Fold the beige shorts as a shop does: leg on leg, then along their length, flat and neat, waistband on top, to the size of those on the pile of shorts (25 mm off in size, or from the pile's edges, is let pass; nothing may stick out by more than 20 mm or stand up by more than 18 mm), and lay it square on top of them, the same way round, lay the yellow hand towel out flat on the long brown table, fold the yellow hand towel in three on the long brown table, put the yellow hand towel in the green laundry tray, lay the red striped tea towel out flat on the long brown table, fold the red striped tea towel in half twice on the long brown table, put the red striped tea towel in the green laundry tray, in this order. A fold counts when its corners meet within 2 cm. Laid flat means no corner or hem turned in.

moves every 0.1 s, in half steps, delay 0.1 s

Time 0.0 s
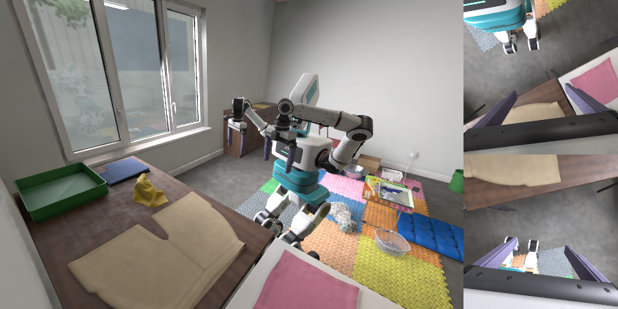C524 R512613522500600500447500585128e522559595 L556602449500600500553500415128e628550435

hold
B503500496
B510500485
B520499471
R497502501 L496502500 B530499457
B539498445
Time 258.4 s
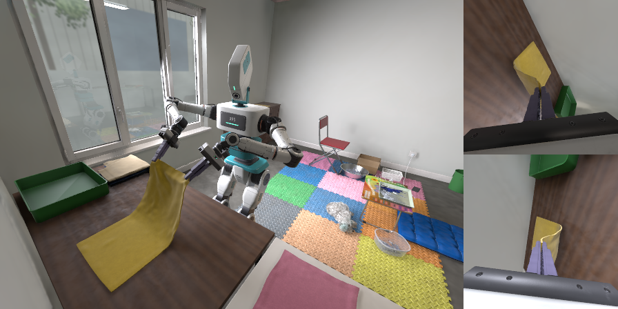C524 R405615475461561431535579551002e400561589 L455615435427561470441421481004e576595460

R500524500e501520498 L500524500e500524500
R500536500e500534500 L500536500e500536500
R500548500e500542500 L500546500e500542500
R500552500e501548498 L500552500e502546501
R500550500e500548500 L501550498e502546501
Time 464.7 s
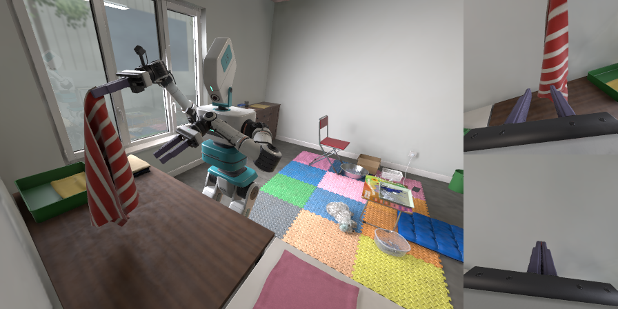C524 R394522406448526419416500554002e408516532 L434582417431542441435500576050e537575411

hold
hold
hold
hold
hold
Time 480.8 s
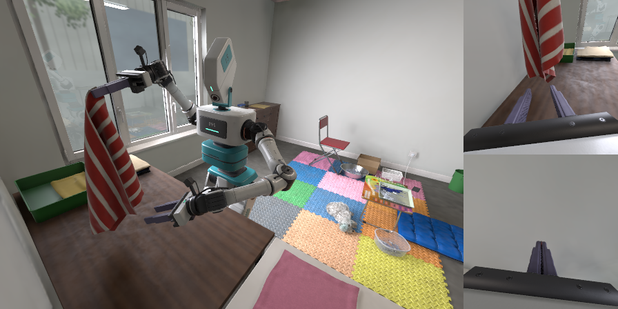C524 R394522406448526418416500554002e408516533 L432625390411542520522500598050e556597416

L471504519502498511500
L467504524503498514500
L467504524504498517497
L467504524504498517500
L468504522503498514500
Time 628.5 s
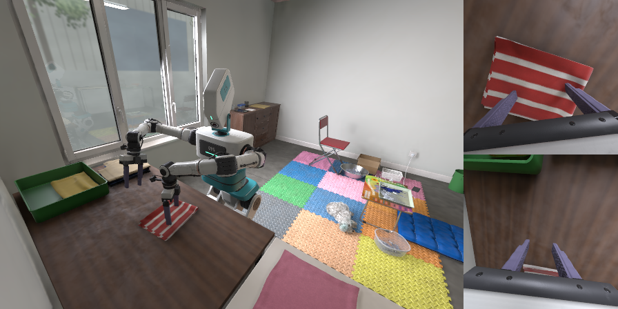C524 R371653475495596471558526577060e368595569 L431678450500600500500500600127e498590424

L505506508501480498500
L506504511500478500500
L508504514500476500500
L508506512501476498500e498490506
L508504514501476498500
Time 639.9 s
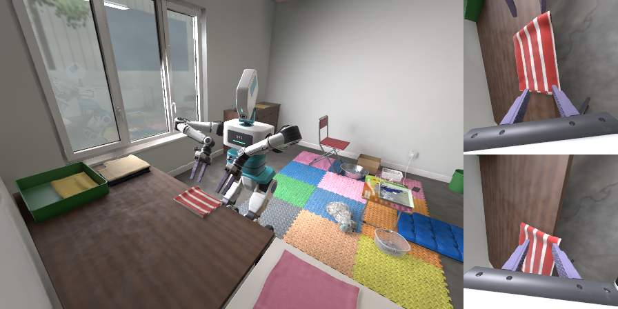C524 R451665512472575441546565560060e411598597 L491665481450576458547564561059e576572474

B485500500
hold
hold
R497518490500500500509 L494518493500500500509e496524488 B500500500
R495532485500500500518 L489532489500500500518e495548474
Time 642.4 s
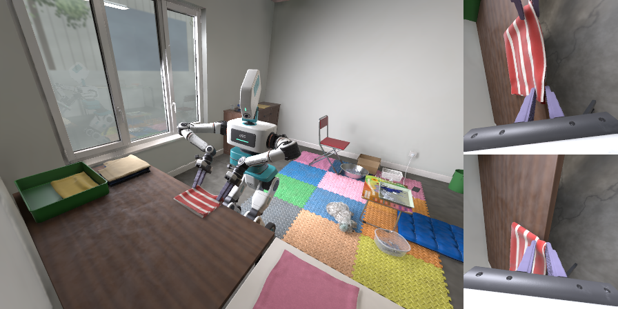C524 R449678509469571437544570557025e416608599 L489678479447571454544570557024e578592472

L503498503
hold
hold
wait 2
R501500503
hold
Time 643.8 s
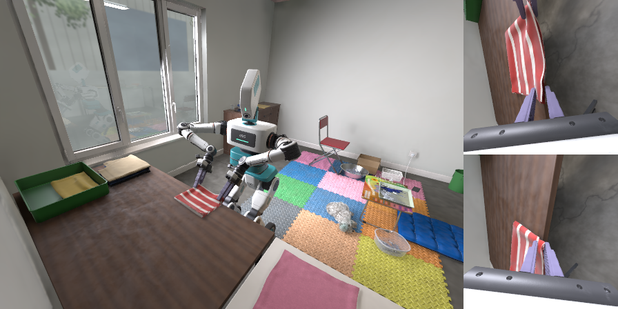C524 R450677510468570436543571556017e416609599 L490677480446570453543571556020e578592472

L501498503499500502496
R501500503500500500505 L503500503
R501500503500500500500 L503500503500500500496
R501498503
R501500503 L501498503498500499496
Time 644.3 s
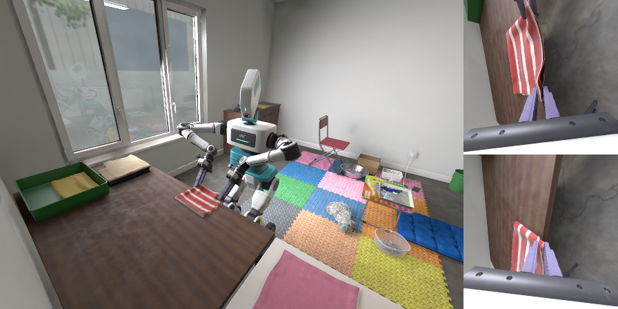C524 R451677510468569436543571556015e416609599 L490677480446569453543571556015e578593472

R501500503497500501500
L501500503500500500496
R500500500500500500500
L500500500500500500505
hold
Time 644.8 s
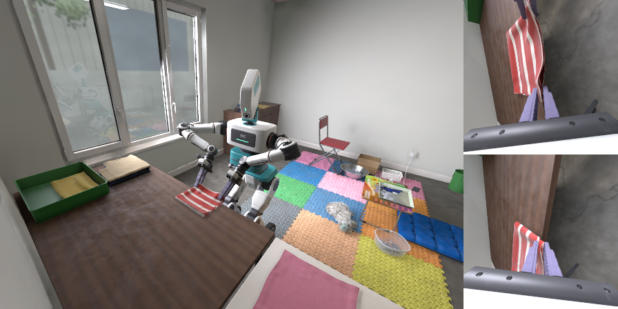C524 R451677511468569435543572555015e416609599 L490677481446569452543572555013e578593472

hold
R500490500503500499500 L499492497503500499500
R499482497e500476500 L498484495
R497480497503500497500e502474501 L498480495503500497500
R497482497503500497500e501480503 L498480495503500497500
R497480497503500497500e500488504 L497480497503500497500
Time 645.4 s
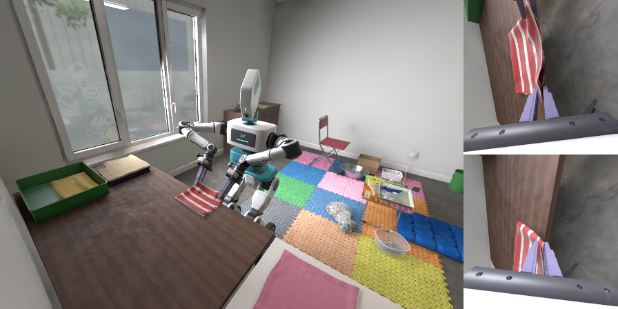C524 R451674510469570436543570556015e416605599 L490674480447571453544570556013e579590473

R495478496503500497500e499488508 L497478497505500498500
R492472493506500496500e499478508 L495470492506500496500
R490462487508500495500e503470503 L492462488507500494500
R490460487509500493500e506466502 L491460486508498495500
R490458487508500495500 L491460486508498495500
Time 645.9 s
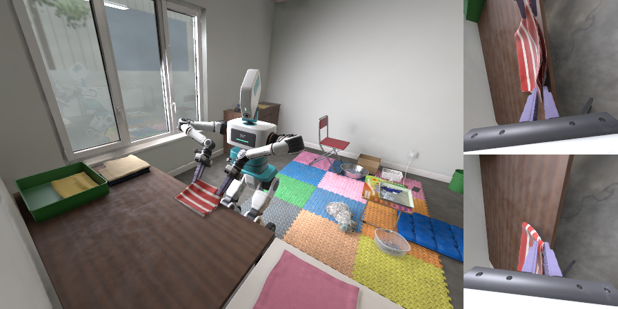C524 R449665508472576441547565561014e416598601 L488665478450575458547565560013e583582475

R490458487507500494500 L490458487509500493500e508466514
R490458487507500494500 L490458487509500493500e505468515
R491458486506500496500 L488458487506500496500e506476511
R491460486506500496505 L488460487503500497500
R489460485503500497500 L489460485503500497500
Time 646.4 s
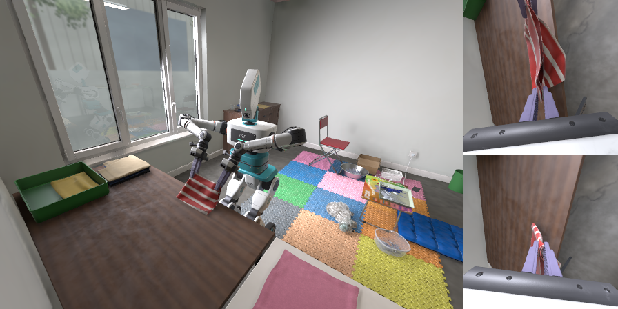C524 R446655505476580446550558564014e418592601 L486655474454581463549558565013e584575478

R488462487503500497500 L489462485
R489460485 L489460485503500499500
R489460485503500499500 L490460487503500497500
R489462485503500497500 L490460487503500497500
R489460485503500497500 L489462485503500497500
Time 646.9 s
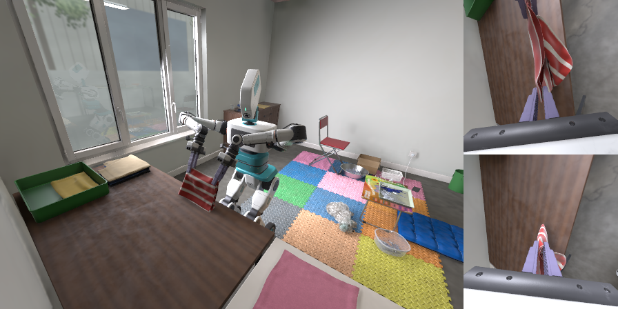C524 R443644501478583448551555566013e419588600 L483644471456583466551555566013e584572480

R490458487 L491458486
R492456488 L492456488499500502500e498484510
R493456491499500502500 L491454490
R493454491 L492456488
R492456488497502501500 L492456488497500501500
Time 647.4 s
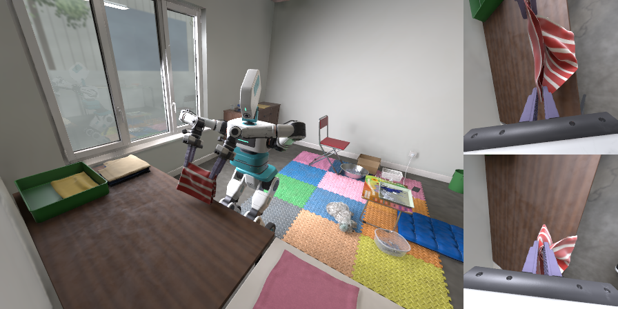C524 R441632497479584450551553567013e421584598 L480632467456584467551554567013e584569482

R491456490 L493456491
R494456493497500503500 L494456493497500501500
R496458494e510478502 L496458494497498503500
R496458494497500503500 L498458495497500503500
R497458497497500503500 L498458495497500503500
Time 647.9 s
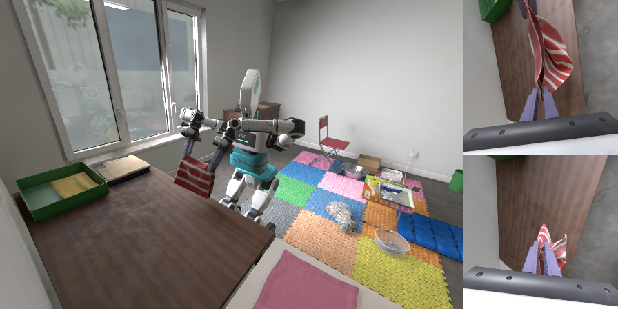C524 R439620495478583448551555566013e423579597 L478620465456582465551556566013e583566483

R497458497495500502500 L496460494497500503500
R495462496495500502500 L495462496495500502500
R497476497 L498476499
L500492500
hold
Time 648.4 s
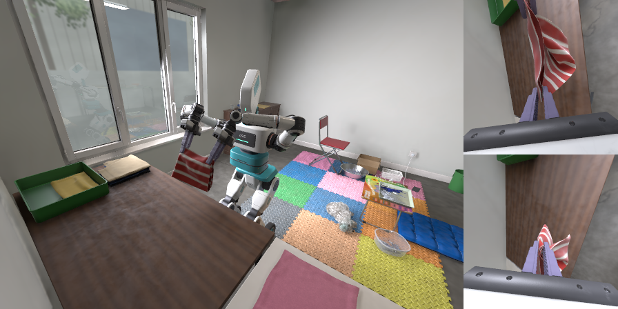C524 R438610494476580445550559564013e425575598 L477610464454580462550559564013e583564485

hold
hold
hold
hold
hold
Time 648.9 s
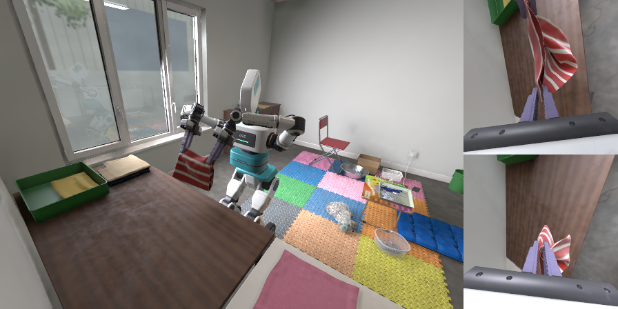C524 R438610494476580445550559564013e425575598 L477610464454580462550559564013e583564485

hold
hold
hold
hold
hold
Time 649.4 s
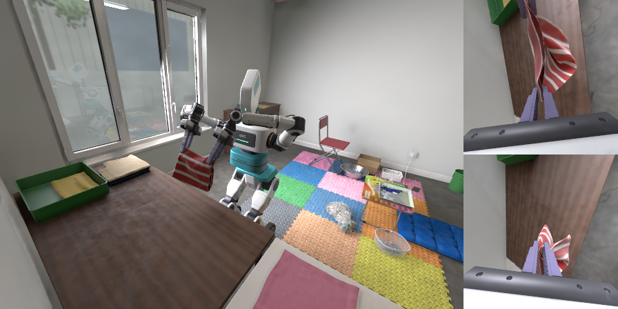C524 R438610494476580445550559564013e425576598 L477610464454580462550559564013e583564485

hold
hold
hold
hold
R502486494503496510500 L506500500503496510500e520498499
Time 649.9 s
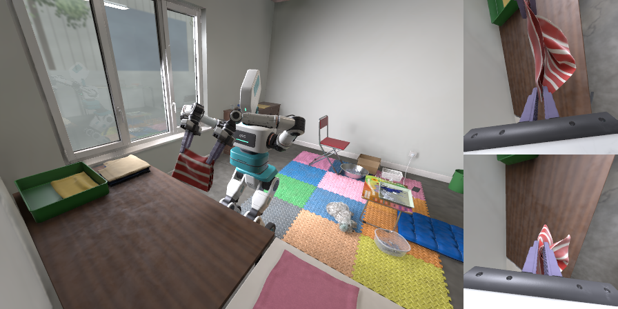C524 R438610494476580445550559564013e425576598 L477610464454580462550559564013e583564485

R504472489504492519500 L511498500504492519500
R508466486503490520500 L515498501505490521500
R505468487503490520500 L512500502505490519500
R502468488503492520500 L508500501504490519500
R505466487503492520500 L508500501503490520500
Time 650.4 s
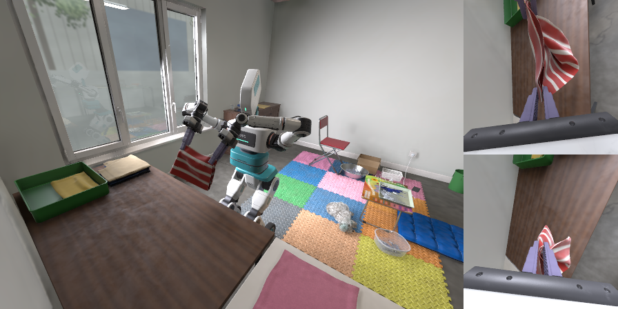C524 R439604491469578446536563569013e429571594 L480610464445574461536563569013e592565484

R505468487503490520500 L507500503505490521500
R505468487503490520500 L506500502505492519500
R505468487503490520500 L502498501504492519500
R505468487505490521500 L501500503503490520500
R505468487505492521500 L500500504503490520500
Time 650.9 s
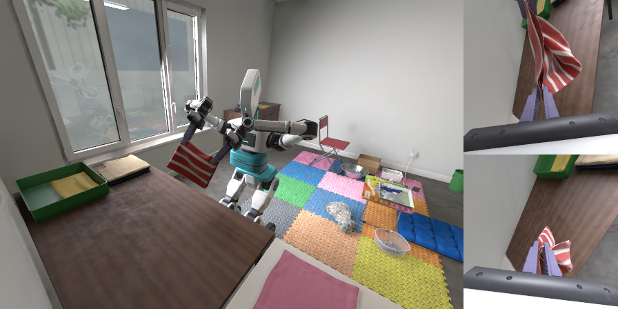C524 R440595488459572445517566573013e435566590 L481610464436564458518565574013e599569483

R505468487504492519500 L499500504503490520500
R505468487504490519500 L497500501504490519500
R505468487503490520500 L497498503505490519500e509506499
R505468487503490520500 L494496504505492521500
R505466487503490520500 L492496503503492520500
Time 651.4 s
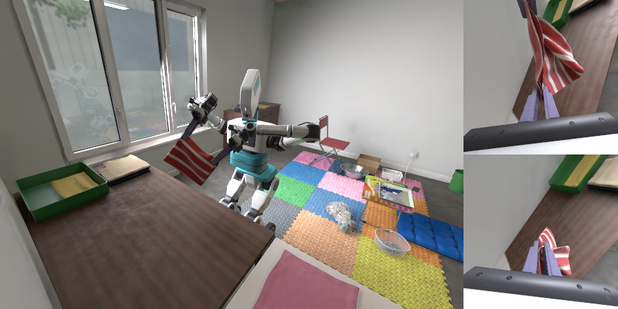C524 R442586484451566443498564577013e441561586 L481610465429553454498564577013e603572482

R505466487503490520500 L490496503503490520500
R505468487503490520500 L490496503503490520500
R503468486503490520500 L490496503503490520500
R505468487503490520500 L488496504505490521500
R505468487503492520497 L486492503505490521500
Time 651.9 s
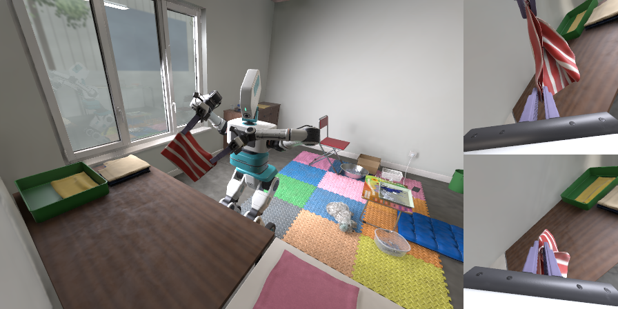C524 R443577480444558440478559578009e446558584 L479609466424540448478559577013e602575480

R505468487503492520500 L484492502504492519500
R505468487503490520500 L484492502504492519500
R505468487503490520505 L482492502503490520500e471506493
R505468487504490519505 L482490502503490520500
R505468487504490519500 L480490501503490520500
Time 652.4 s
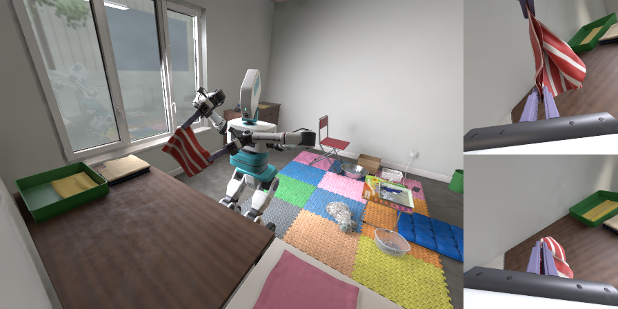C524 R444568477439549437461550577004e451555583 L474607467423527443461550577014e595578477

R505468487503490520505 L478488500503490520500
R505468487503490520500 L478486500503490520500
R505468487503490520500 L478486500503490520500
R505466487503490520500 L477484500503490520500
R505468487503490520500 L477482500503490520500
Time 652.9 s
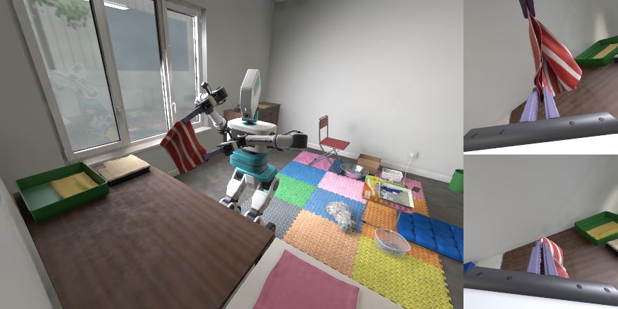C524 R446559473437539433445539574004e454554582 L468603467424514436445539574014e585581475

R505468487503490520500 L475482499504490519500
R505468487503490520500 L474482501504492519500e455502504
R505468487503490520500 L473480498503492520500e457498507
R505466487503490520500 L474478496503490520500e456486515
R505468487503490520500 L473476498505490521500e453474522
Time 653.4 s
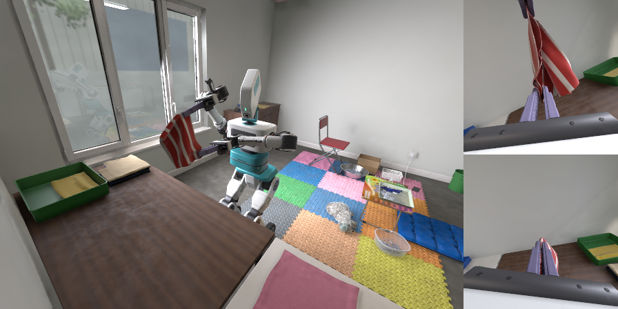C524 R447550469437529428432524569004e457552582 L461598467429502430432525569013e572582476

R505468487503490520500 L473474498505490521500e454470525
R505466487503490520500 L471474497504490519500e454478525
R505468487503490520500 L472474496504490519505e456486524
R505470487504492519500 L472474496504492519500e460490521
R503480493502494511500 L484484498502496511500
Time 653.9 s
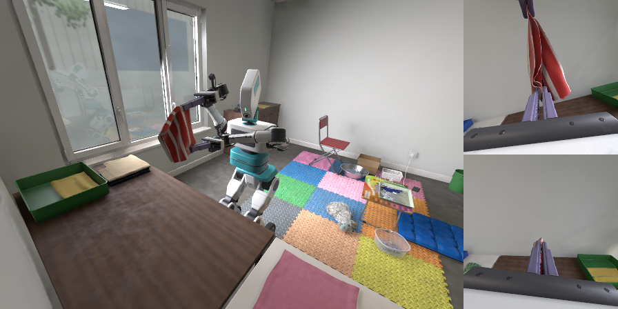C524 R449542466439520423423508563004e458551582 L453591466437492423423508563009e560577483

hold
L500500500
L500500500500500500505
hold
hold
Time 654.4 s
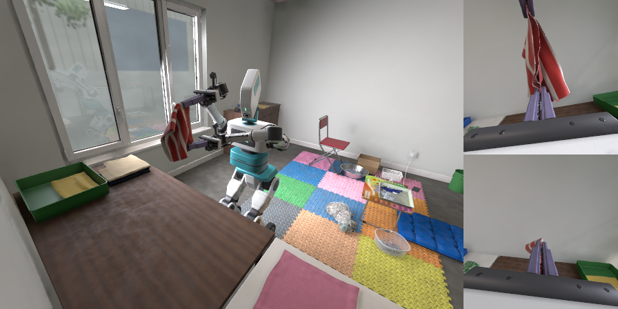C524 R449539465440518422421503561004e459551582 L451589465439490422421503561004e557576484

hold
hold
hold
hold
hold
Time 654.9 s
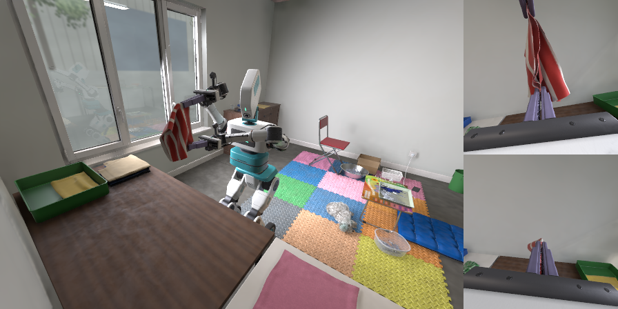C524 R449539465440518422421504561004e459551582 L451589465439490422421503561004e557576484

hold
hold
hold
hold
hold
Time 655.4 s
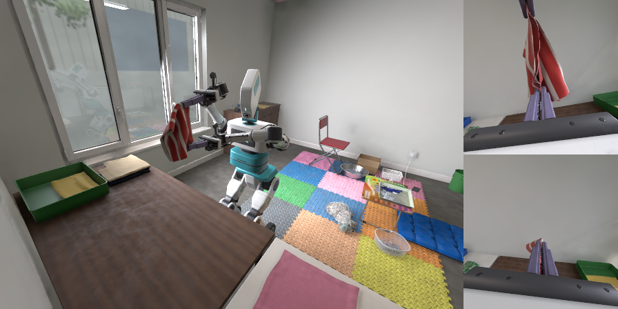C524 R449539465440518422421504561004e459551582 L451589465439490422421503561004e557576484

hold
hold
hold
hold
hold
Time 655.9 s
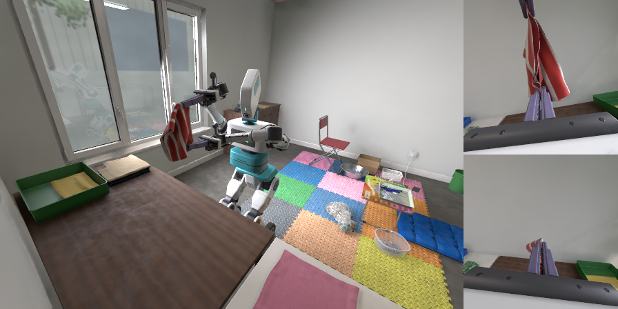C524 R449539465440518422421504561004e459551582 L451589465439490422421503561004e557576484

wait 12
R496516505498504489500 L516512502498502489500
R492532510496506477500 L533524504497504475500
R491538512497506473500 L540526503498506471500
R491538513498506471500 L537526504498506471500
R491538513498506471500 L537528504496506471500
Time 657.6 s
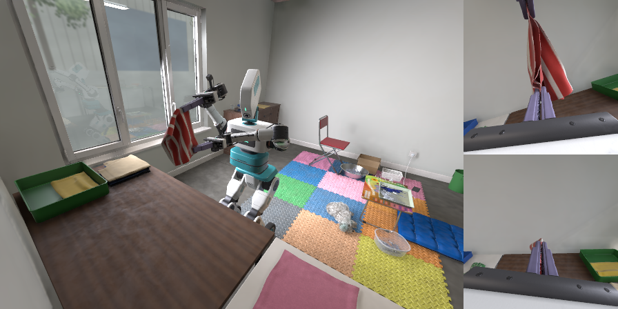C524 R447546467441526424425518564004e456552583 L458594466435499424425518564004e564574482

R491538513498506471500 L535528503496506471500e542480501
R488536515496508473500 L527520502497508473500e542480503
R485536516495510474500 L519514501497510475500e540486503
R485536516496512477500 L515514499496510477500e538488502
R485536518496512477500 L515514499496512477500
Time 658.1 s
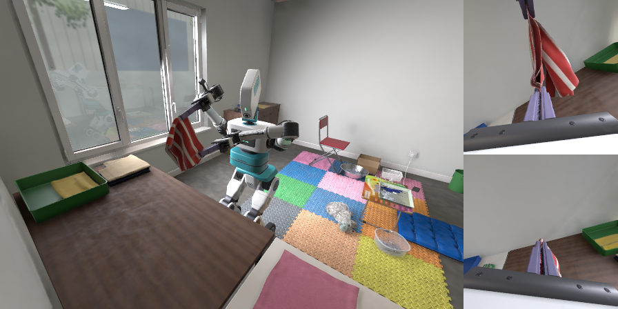C524 R444556471443538427438538568004e451554584 L466600467431513429437538568004e576569482

R485536518496512477500 L517512500496512477500
R485536518496512477500 L516512502497512475500
R485536518497512475500 L515512501495512474500
R486536518497510475500 L515512499494512476500
R485536518496510477500e482506514 L515512499496510477500
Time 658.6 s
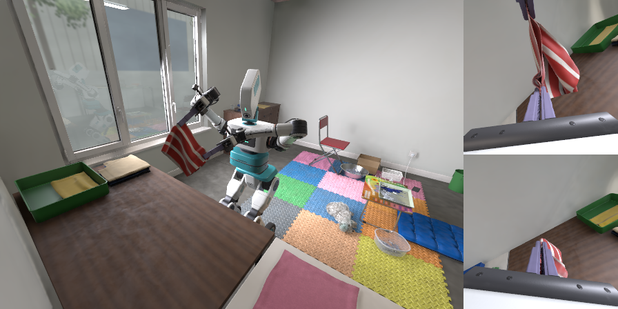C524 R440566476445548431456553572004e446557586 L470603467428526436456554572004e586567483

R485536516496512477500 L513512499496512477500
R485536518493516478500 L505510493496514477500
R487538516495518479500 L494510489495516479500e513488509
R487538516495520481500 L489510489495518479500
R487538516495520481500 L489508489495518479500
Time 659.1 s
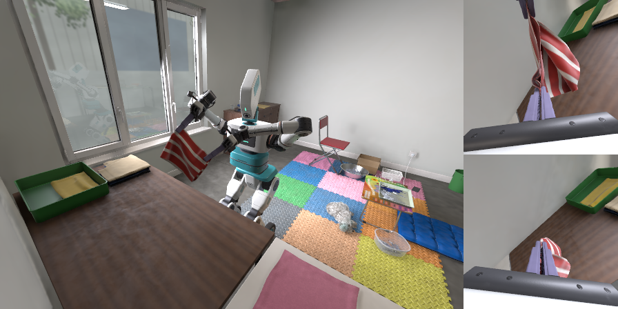C524 R436576480447556436479564574004e441559589 L471606465427539445478564574004e592564485

R486538518496518481500 L490508487495518479500
R486538518495518481500 L488508487493518480500
R487538516495520481500 L490510487493518480500
R487536516495520481500 L489508489495518481500
R487536516495518481500 L489508489495518481500
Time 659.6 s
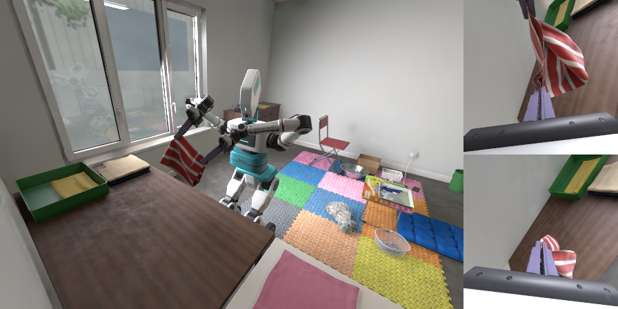C524 R432587485446562443504570572004e438563590 L468609462427551455504569572004e592562487

R486538518495518481500 L490510487495518479500
R487538516497520480500 L488510487493518478500
R487538516496520481500 L485508488493520480500
R488540519494522483500 L478514491492520482500e470508495
R489542522492522486500 L465522495491522484500e460512493
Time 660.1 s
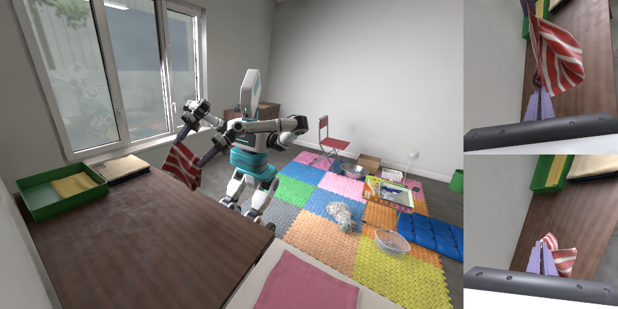C524 R429597490448569450530570565004e434566591 L464611458431563465530570565004e587563486

R489544524494524487500 L458524497491522486500e452516490
R489546524494524487500 L457524494491522486500
R489546522494524487500 L459524495491522486500
R489544522492524486500 L459526495491522486500
R489544522492526486500 L459524495490522487500
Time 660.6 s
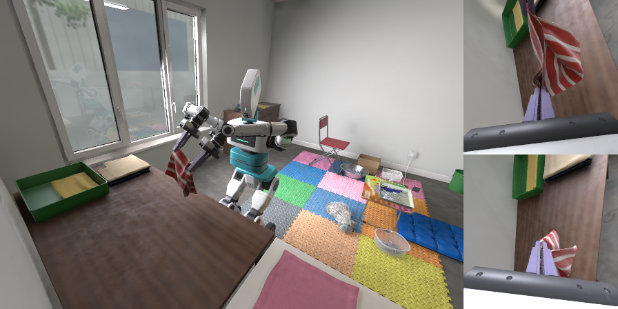C524 R425611497446573457554568549004e429571593 L452619457434571474554568549004e571569483

R491544522494526487500 L459524495490522487500
R491544522494524487500 L459524495491522486500
R489542522494522487500 L461522496491520486500
R492526514497514492500 L475514497493512491500
hold
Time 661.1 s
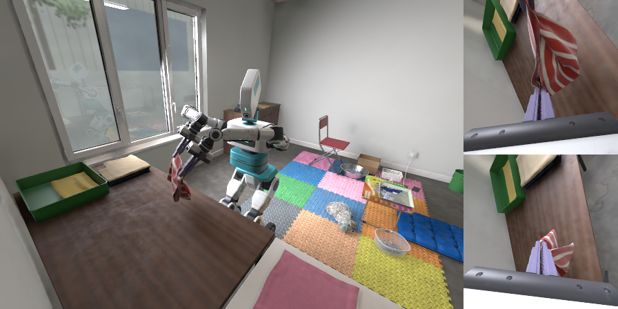C524 R423621502446577464569564533004e427575594 L442625456439577480570564533004e558576484

hold
hold
hold
hold
hold
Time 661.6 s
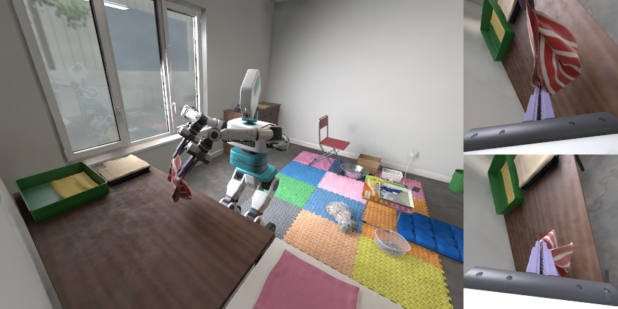C524 R423622502446577465570564533004e427575594 L442625456439577480570564532004e557576484

R500500500
hold
hold
hold
hold
